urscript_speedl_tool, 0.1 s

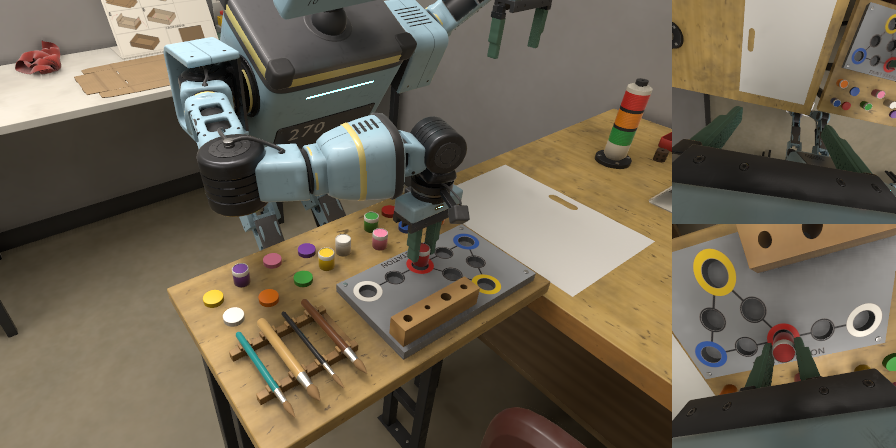R 152 558 675, -1 100 -1, -83 -2 -56, 29. L 354 294 991, 0 100 0, -83 0 -56, 110. Base. Camera 610, 0 59 80, 100 0 0

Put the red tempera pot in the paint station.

speedl(in_tool([0.001, 0.001, 0.050, 0.00, 0.00, 0.00]), a=5) # right
rq_move(255) # right
speedl(in_tool([0.000, 0.000, 0.000, 0.00, 0.00, 0.00]), a=5) # left
rq_move(0) # left
set_base([0.000, 0.000, 0.00])
